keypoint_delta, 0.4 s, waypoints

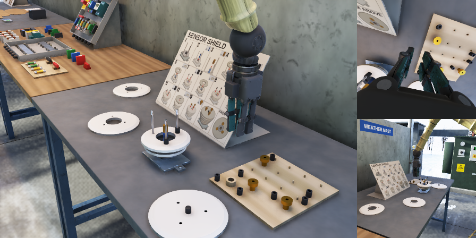R 164 436 866, -1 100 -1, 54 0 -84, 24. Camera 555, 0 43 90, 100 0 0

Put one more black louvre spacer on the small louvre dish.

R595551506497500498508501507
